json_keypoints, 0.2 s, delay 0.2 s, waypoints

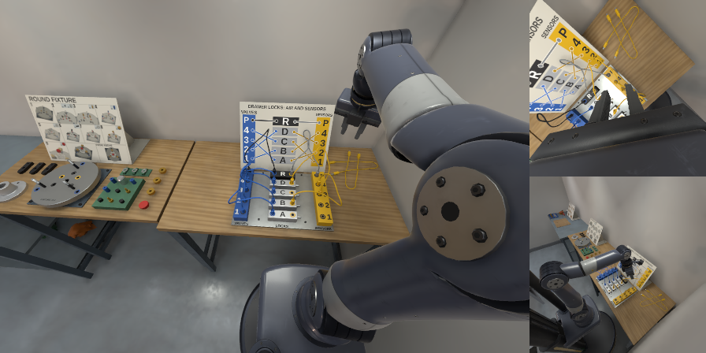R 466 -67 333, 26 -15 -95, -51 -86 0, 30. Base. Camera 16 158 662, 63 4 -78, 6 -100 0
{"arm": {"points": [434.8, -48.8, 447.3, 479.1, -46.0, 333.1, 453.8, -88.8, 333.0]}, "base": [0.0, 0.0, 0.000]}

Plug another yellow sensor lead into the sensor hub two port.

{"arm": {"points": [478.5, -96.2, 418.7, 509.4, -90.8, 300.3, 476.9, -128.4, 300.5]}, "base": [0.0, -0.4, 0.000]}
